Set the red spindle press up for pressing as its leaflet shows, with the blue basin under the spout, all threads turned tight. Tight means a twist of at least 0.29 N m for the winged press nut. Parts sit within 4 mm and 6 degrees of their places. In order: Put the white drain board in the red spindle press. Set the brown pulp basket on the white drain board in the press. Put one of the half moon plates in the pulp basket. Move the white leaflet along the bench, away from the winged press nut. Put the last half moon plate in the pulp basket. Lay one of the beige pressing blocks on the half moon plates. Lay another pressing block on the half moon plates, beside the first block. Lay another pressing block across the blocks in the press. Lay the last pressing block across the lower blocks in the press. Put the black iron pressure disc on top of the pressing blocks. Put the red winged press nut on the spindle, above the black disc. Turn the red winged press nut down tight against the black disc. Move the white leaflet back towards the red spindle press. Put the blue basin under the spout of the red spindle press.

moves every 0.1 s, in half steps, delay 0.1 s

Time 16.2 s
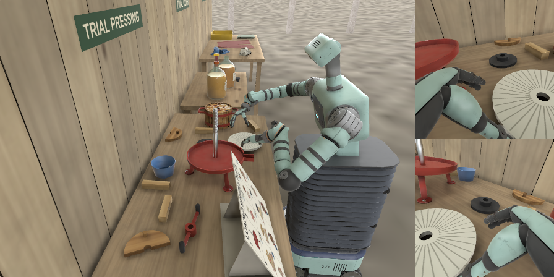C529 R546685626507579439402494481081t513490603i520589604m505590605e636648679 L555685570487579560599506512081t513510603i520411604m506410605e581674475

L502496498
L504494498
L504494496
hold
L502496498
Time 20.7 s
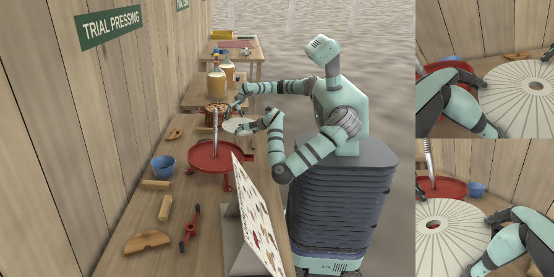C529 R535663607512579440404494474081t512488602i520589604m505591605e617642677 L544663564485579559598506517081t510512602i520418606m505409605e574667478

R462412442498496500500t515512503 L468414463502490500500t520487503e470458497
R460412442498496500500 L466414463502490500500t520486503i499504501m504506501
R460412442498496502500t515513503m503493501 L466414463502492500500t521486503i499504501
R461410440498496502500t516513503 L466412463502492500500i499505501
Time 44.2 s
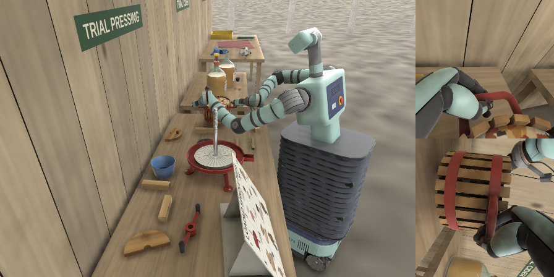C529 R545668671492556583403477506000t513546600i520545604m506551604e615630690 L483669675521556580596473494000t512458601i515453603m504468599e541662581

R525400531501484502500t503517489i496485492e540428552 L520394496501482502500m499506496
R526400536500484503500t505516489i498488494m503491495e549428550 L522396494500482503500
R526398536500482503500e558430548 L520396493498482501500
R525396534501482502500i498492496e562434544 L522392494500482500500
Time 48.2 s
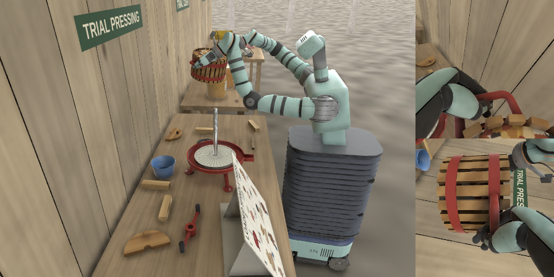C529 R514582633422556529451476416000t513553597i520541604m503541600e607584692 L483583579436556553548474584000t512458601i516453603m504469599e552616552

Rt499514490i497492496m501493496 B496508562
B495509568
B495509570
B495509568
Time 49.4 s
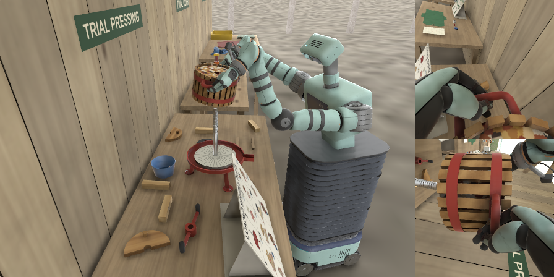C529 R507582559417556496489477403000t514552598i520540603m505539598e567584650 L500583498420555524511474596000t512458601i516453603m504469599e575616501

hold
Rm500496499
Ri497492496
hold
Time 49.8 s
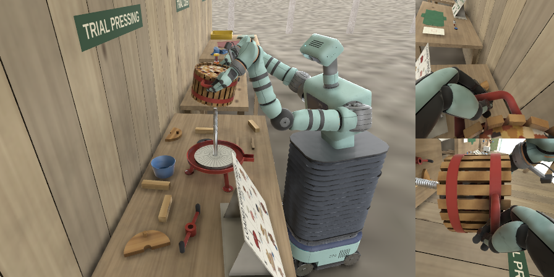C529 R507582560417556496489477403000t514552598i520542604m505540599e567584651 L500583498420555524511474596000t512458601i516453603m504469599e574616501

Rt495515489
Rt496516488i498494498m499498500
R506496499500500500500 L508496500
R505502497500498500500t496516488m499497500 L511500496500498500500
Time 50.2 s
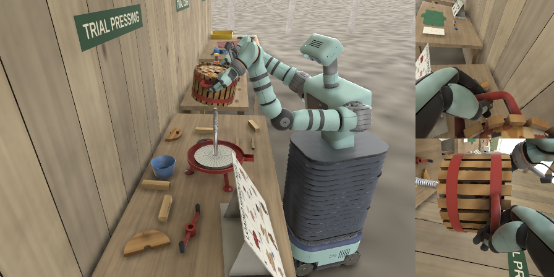C529 R507582560417556496489477403000t513552598i519541603m505539598e567584651 L499583498420555524511474596000t512458601i516453603m504469599e574616501

R505504497498494500500t496515489 L516502493498496498500
R504510499496494497500 L518508492498494498500
R502518498496494497500 L518516493498492498500
R504510499496496497500m501496499 L515512495498494498500
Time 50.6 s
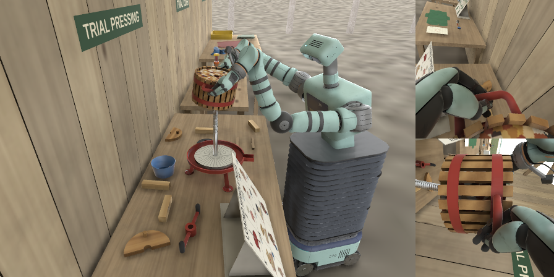C529 R506587559418557493492477403000t512553597i519540604m504539598e566586651 L501587497420557521507474596000t512458601i516453604m504468599e575619502

R508502502t497514490 L513506495m499506495
R510496502m500496498 L515492497
Rt495516488m499498500 L513486497
Lt506476484m499506496
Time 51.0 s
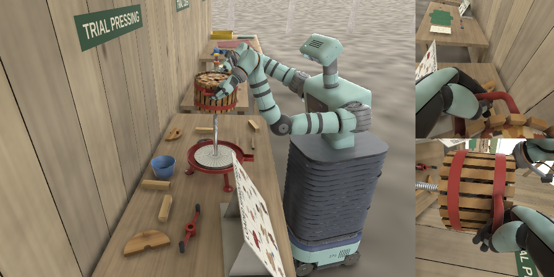C529 R505590558419558492493476403000t514552598i520541604m505537598e565588652 L501590497420557520505474597000t512457601i516453604m504469598e575623503

Rm500498500
Rt496514490m500497499
R507490504498498498500 L511488498496498497500
R507492506497498495500m500496498 L510488500495498493500
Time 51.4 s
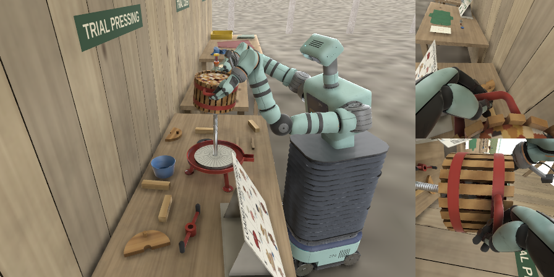C529 R506590558419558491493476403000t512554597i519540604m504538598e565588652 L501590497421558519505475597000t512457601i516453604m504469599e575623503

R504496509494500491500 L508488502494498491500
R502500509490500488500m501495497 L507488504494498489500
R505498507492498488500 L507488504494500489500
R505496507493498492500 L508486502496500491500
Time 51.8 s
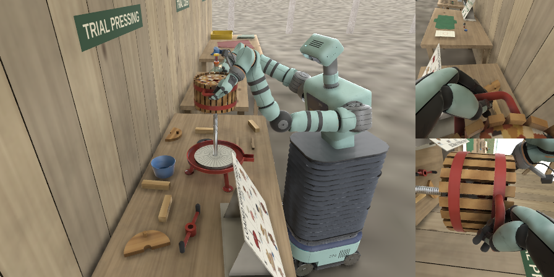C529 R505593559424564488492473404000t513554597i519540604m504538598e565589652 L501591498425564516502478598000t512457601i516453604m504469599e575620505

Rt495513490m500498500
R510488502498500498500
Rm500497498 L513486497498500500500
Rm500496498
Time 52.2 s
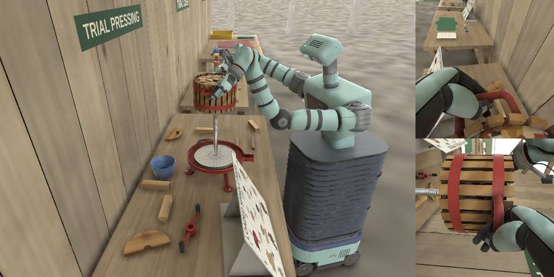C529 R505594560426566487491472404000t512555597i519540604m504538598e566590653 L501591498427567515502479598000t512457601i516453604m504468599e575618506

hold
R508492502496500499500t495512491 L511490496
R508496502496498497500t494514490m500498501 L511494496498498498500
R508498502496498497500m500498500 L511496496
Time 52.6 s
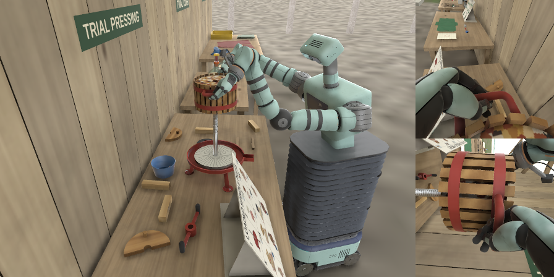C529 R505594560426566487491471405000t514554597i520541604m505537598e566590653 L501591498428567515501480598000t512457601i516453604m504469599e575618506

R510500502 L511498498498498498500
R510502500t493515489 L511500498
R510500500498498498500 L511500496
R510498500 L511498496
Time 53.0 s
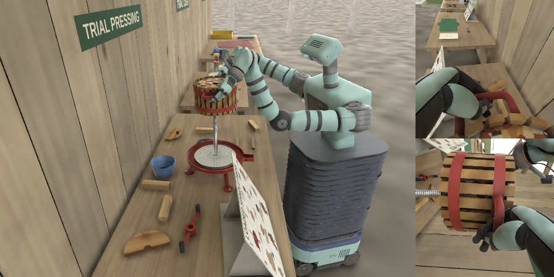C529 R504597560427567486491471405000t514555598i520541604m505537599e565592654 L501594498429569513500481598000t512457601i516453604m504468599e575620506

R510496502 L511496498
R510494502
Rt492514489
hold
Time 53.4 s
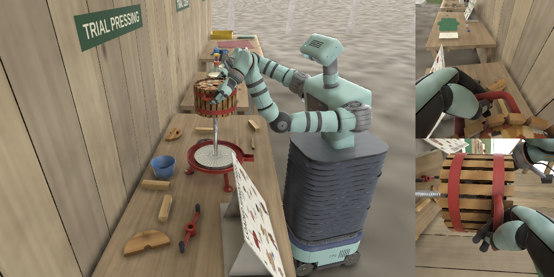C529 R505599560427567486492471405000t514555598i520542604m505537599e565592654 L501595498429569513500481598000t512457601i516453604m504468599e575622506

hold
R510494500 L509496496
R510504500i498493498 L509508496
R508524500500500500500t491514489 L509524496500500500500
R508540500 L509540496
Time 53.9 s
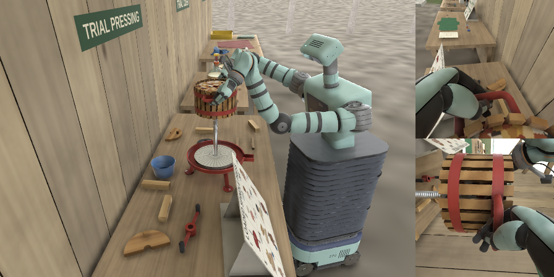C529 R505601560427567486491471405000t514555598i520542604m505537599e565593654 L501597498429569514500481598000t512457601i516453604m504468599e575624506

R508554500m499497499 L509554496
R510562500 L509562498
R510566502m500497498 L509566498
R508566502t494513491m501496497 L509566496
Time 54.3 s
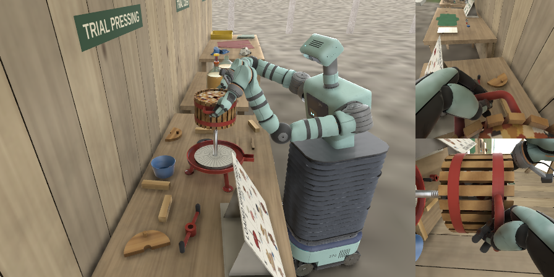C529 R505614559427567487491471405000t511555597i521541605m504537599e564599656 L501611498429569514500481598000t512457601i516453604m504469599e577636505

R508566502t495512491e493540503 L509566496e518552473
R508566502e495542503 L509566496
R508566502e495550503 L509566496
R509566504e497550504 L507564497
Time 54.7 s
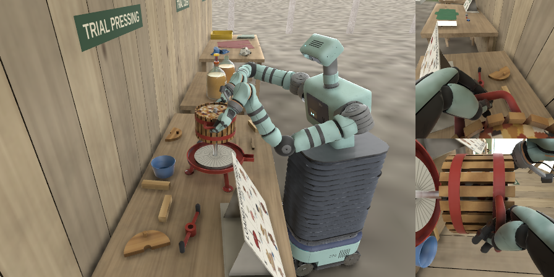C529 R505631559427567486491471405000t510555597i520540604m503537598e563609657 L502628498429569514500481598000t512457601i516453604m504469599e582649501

R507568504e496550497 L507564497
R508564502e498552498 L507562495
R508554502e499546496 L509556496
R508544502e501538496 L509544496
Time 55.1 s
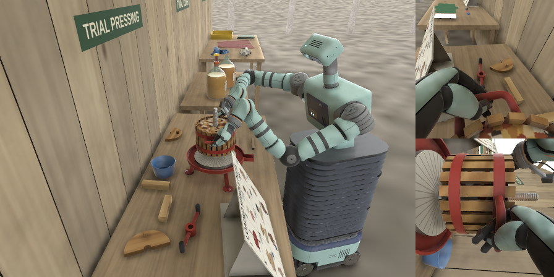C529 R505648559427567486491471405000t510555597i520540604m503537598e563620657 L502645498429569514500481598000t512457601i516453604m504469599e587659497

R508528502e501528496 L507526495
R508514502e501518496 L507512495
R507504504t496512491e499510496 L507504497
R508498502e498506498 L507498495
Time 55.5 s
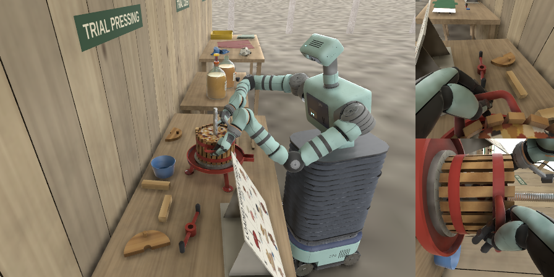C529 R505658559427567486491471405000t510555597i520540604m503537598e563627657 L502654498429569514500481598000t512457601i516453604m504469599e590663494

R508496502e498504498 L507498495
Re498500498 Lm500504498
Rt497512491i497494497
Rt497512492
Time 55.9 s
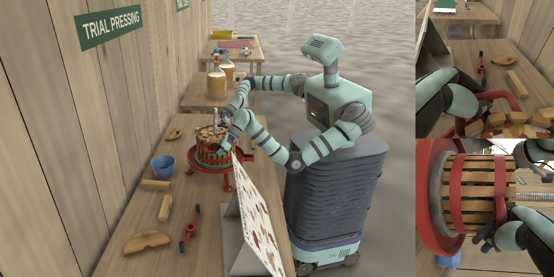C529 R505658559427567486491471405000t510556597i520540604m503537598e563628657 L502655498429569513500481598000t512457601i516452604m504469599e591664494

R502498500t499509494i498496498m501497498 L503500496t505477485i501514494
Rt499503498i500499500m500499499 L503498496t504487493i502509497m500496501
R504494501t500499500i501501501m500501500 Lt502509502i502498500m501484505
Rt500498500i501502500 L501494494t501525504i502489501m501475506
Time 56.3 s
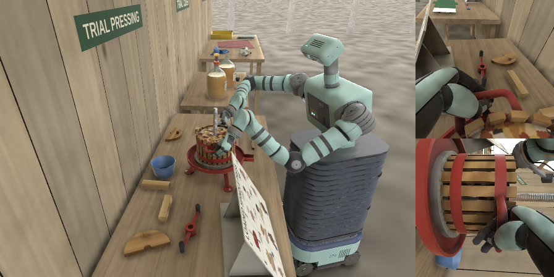C529 R505659559427567486491471405000t510556597i519541604m503537598e563628657 L502655498429569513500481598000t512456600i518452604m504467599e591664494

R504492501t499497500i501501500m499502501 L503492495t500528504i502488501m501478505
Rt499497500i501502499m499503501 L503490496t498524503
R506488499t499484504i501508500m498510503 L502488498t499514501m500490501
R510480500t500470507i501515501m499519506 L504480499t499509500
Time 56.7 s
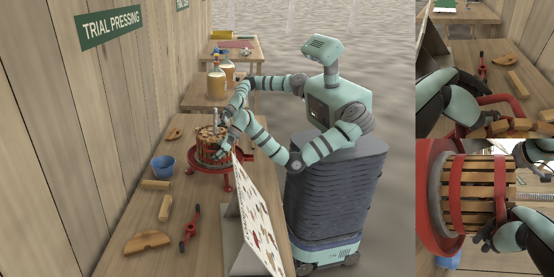C529 R505658559427567486491471405000t511554596i520541604m503538598e563628657 L502655497429569514500481598024t513480604i520440605m505445604e590664493

R514470501t501461507i500524501m500521506 L505470497t500507500
R514464501t502455504i500522501m500524505 L508456493
R514458501t501470501i499519500m503525502 L510444490t500502500
R515446505t500485500m504527500 L515436487500504502500
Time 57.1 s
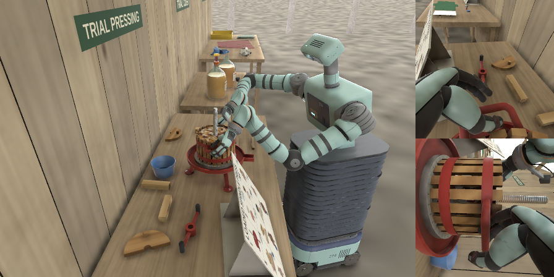C529 R507652560427567486492470405037t513514604i521565605m502562605e563625658 L503648496429569514500481598034t512486604i520440605m505439605e589662494

R514440513498502500500i499508500m503517499 L520434484499510504500t500496500e489480492
R506448522495508495500m502506499 L525438479501516506500e497488477
R494462529491512492500i500501500m500496500 L528444473500522510500t500496500
R478484536488518489500m500493500 L529452469499526512500
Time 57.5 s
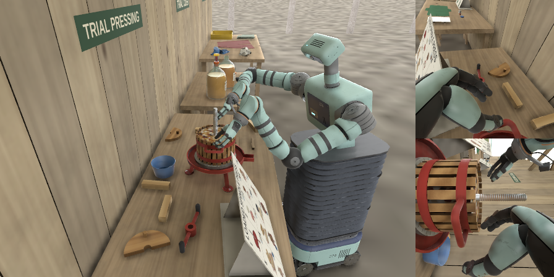C529 R509642564428568486487468406060t512505604i520574605m506581605e565617661 L507635492428566521510481598032t513484604i520440605m505439605e587658494

R467504540484524487500m500493500 L531456470499528512500
R465516542481526484500m500496500 L531456468500528510500
R464518544481526484500 L531454468499528512500
R462518543482528486500e505514505 L531456470499530512500e512496451
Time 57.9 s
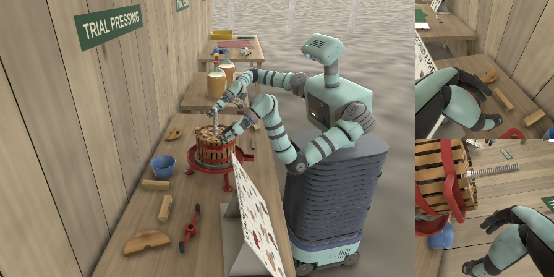C529 R501644573435575489467459415057t512505604i520574605m505574605e568618664 L513625486428560536532483593030t513482604i520440605m505439605e589659486

R462518543482528486500 L531456470501530513500e512492451
R462518543481526484500 L531456468501528513500
R462518543481526484500 L531456468499528512500
R462518543483528484500 L529454467499530512500
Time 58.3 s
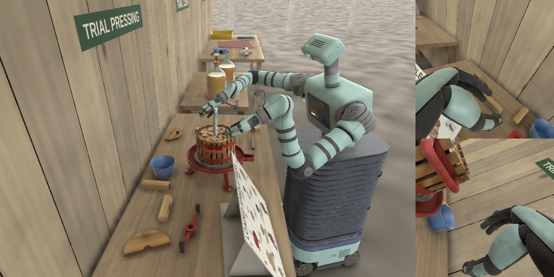C529 R493649583442581491446453430056t512505604i520574605m505574605e569621666 L519616479433553551554487583030t513482604i520440605m505439605e592658476

R462516543482528486500 L529454469499530512500
R464518544482526486500 L531456470501528513500
R464518544481526486500 L529456469501528513500
R462518543481526484500 L529456469500528510500
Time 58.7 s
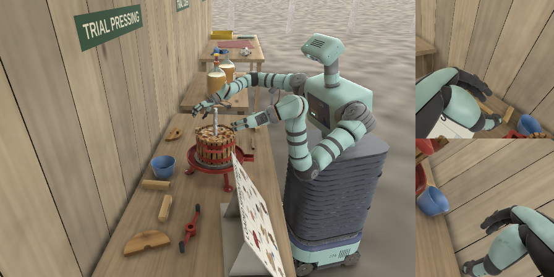C529 R484654593450586490428453450056t512505604i520574605m505574605e570624666 L526607473441547566572493569030t513482604i520440605m505439605e593655468

R462518543483526484500 L529458471500528510500
R465516542482526486500 L523466476500522510500
R469514539484524488500 L518474483500516508500e495486495
R477510530490518490500 L510484492
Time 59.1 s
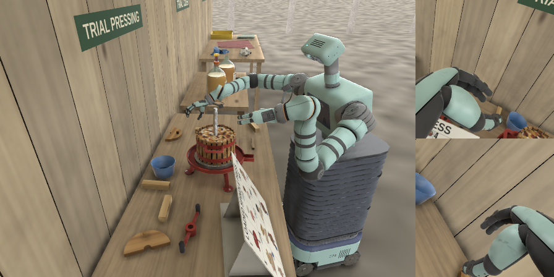C529 R476659602459590486414457472056t512505604i520574605m505574605e569627665 L531599468451544576584499555030t513482604i520440605m505439605e595650461

R486506519493512492500
R494500509 L504496501500502500500
hold
hold
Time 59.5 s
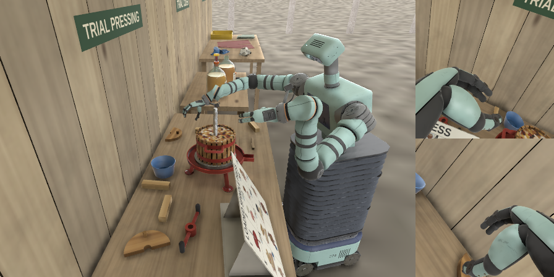C529 R473661605462591485411460480056t512505604i520574605m505574605e568628664 L532598467453543577585500552030t513482604i520440605m505439605e594648461

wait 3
R502496498 L504496499
R503496496
L504496501
L504496501
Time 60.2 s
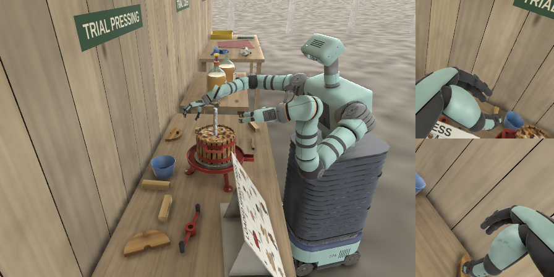C529 R473660605462591486411459480056t512505604i520574605m505574605e568628664 L532598467453543577585500552030t513482604i520440605m505439605e594648461

hold
hold
R502504500e495516495 L502504500e523508468
R500524500e493550494 L500520500e569512406
R500542498500500498500e491580496 L499540496e596508375
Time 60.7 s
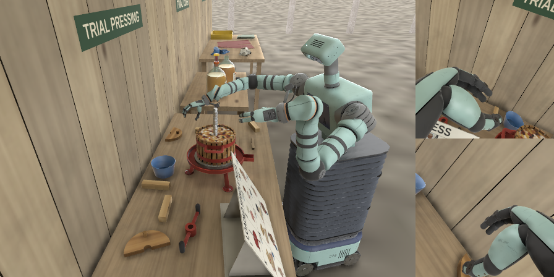C529 R473661605462591485411459480056t512505604i520574605m505574605e568629664 L532598467453543577585500552030t513482604i520440605m505439605e596649458

R500548498e490590498 L497550495502500498500e596494385
R502542498e492588500 L500544498e587478408
R504526503e492576500 L508528502e576464430
R505508503499502504500e492558498 L512508502499500504500e566450450
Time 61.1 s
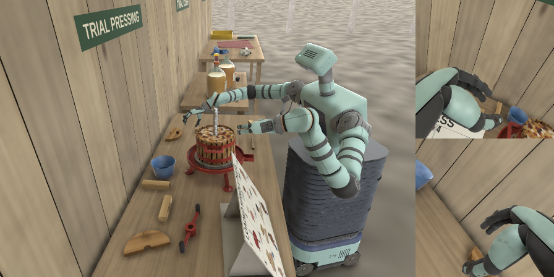C529 R473672604463592486410461480056t512505604i520574605m505574605e567647664 L530609467453544577585498553030t513482604i520440605m505439605e617648433

R505492503e495534495 L512490502e548446473
R504488501 L510488502e520468492
Le504494499
hold
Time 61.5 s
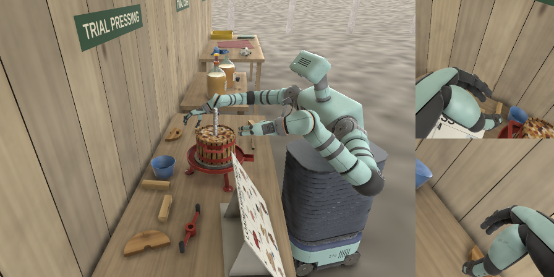C529 R473672605461591486411459481056t512505604i520574605m505574605e566655664 L532610467452543577585500553030t513482604i520440605m505439605e628638426

R500500500
R499498504498500500500
R498498510496504497500
R492496519493510494500
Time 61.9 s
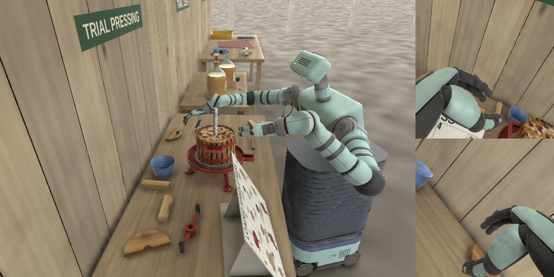C529 R473673605462591485411459481056t512505604i520574605m505574605e566655664 L532610467453543577585500553030t513482604i520440605m505439605e628638426

R484496529489514492500
R478498536486518487500
R475496542483524484500
R473496543482526486500
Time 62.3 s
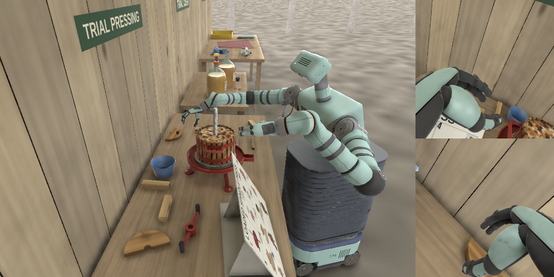C529 R469673611466592482407465493056t512505604i520574605m505574605e565654664 L532610467453543577585500553030t513482604i520440605m505439605e628638426

R472496545482524486500
R474496548482524486500
R474496548482524486500
R472496545483526484500
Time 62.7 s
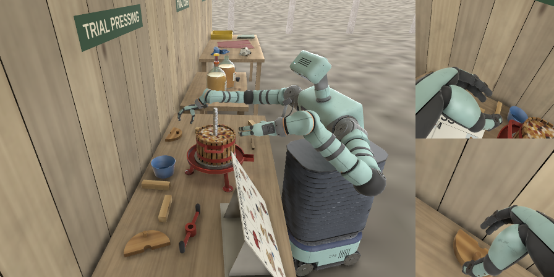C529 R463673620473593474404476515056t512505604i520574605m505574605e563652661 L532610467453543577585500553030t513482604i520440605m505439605e628638426

R472496545483526484500
R474498544484524487500
R476504538486522487500
R480516526488518489500
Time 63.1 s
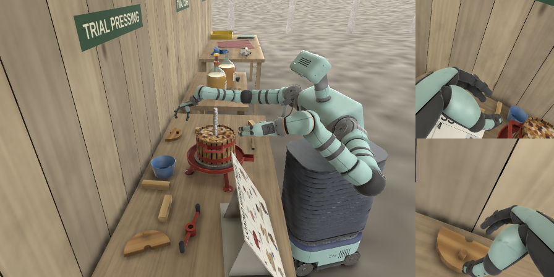C529 R456673630479592466407491535056t512505604i520574605m505574605e559650656 L532610467453543577585500553030t513482604i520440605m505439605e628638426

R483528511491512494500
R488534499496508497500
R493530494
R497520493500502500500
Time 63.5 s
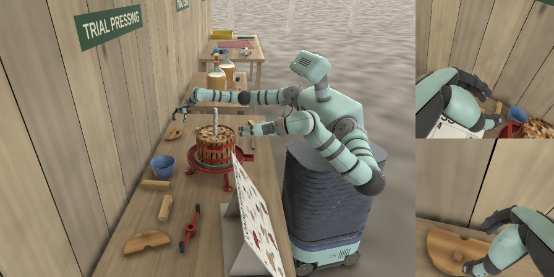C529 R452679633481590462411500545056t512505604i520574605m505574605e555650651 L532610467453543577585500553030t513482604i520440605m505439605e628638426

hold
hold
hold
hold
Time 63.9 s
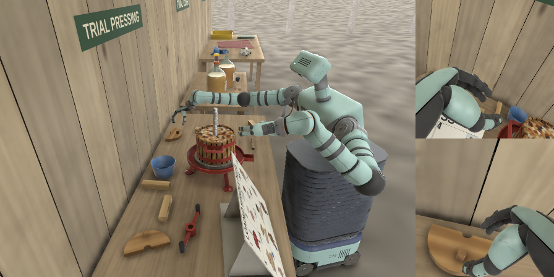C529 R451682632481590462411500545056t512505604i520574605m505574605e555651649 L532610467453543577585500553030t513482604i520440605m505439605e628638426

R501508496t501506500i500494500m500495500
R500520492
R498530489500498500500t500506500i500494500
R499536485t500506500i500495500m500495500
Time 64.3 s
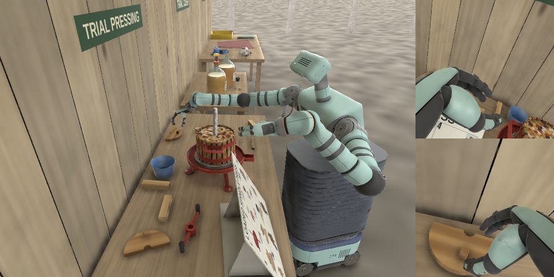C529 R451685631481591462411500545048t513509604i520569605m505570605e554652648 L532610467453543577585500553030t513482604i520440605m505439605e628638426

R499534487i500495500m500495500
R498528489t500504500i500495500
R500518492t500504500i500495500m500496500
R501510494i500496500m500496500
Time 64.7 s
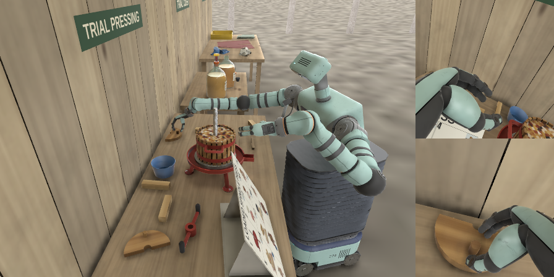C529 R450693628481590462410500545037t513514604i520563605m505565605e553655645 L532610467453543577585500553030t513482604i520440605m505439605e628638426

R503504496t500503500i500496500m500496500
Rt500503500i500496500m500496500
Rt500504500i500496500m500496500
Ri500496500m500496500
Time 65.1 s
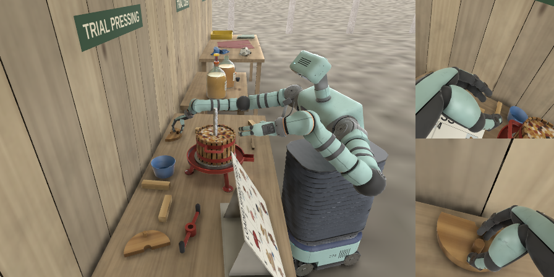C529 R449694628481590462410500545029t513518604i520558605m505560605e553656643 L532610467453543577585500553030t513482604i520440605m505439605e628638426

Rt500504500i500496500m500496500
Ri500496500m500496500
Rt500503500i500496500m500496500
Rt500503500i500496500m500496500
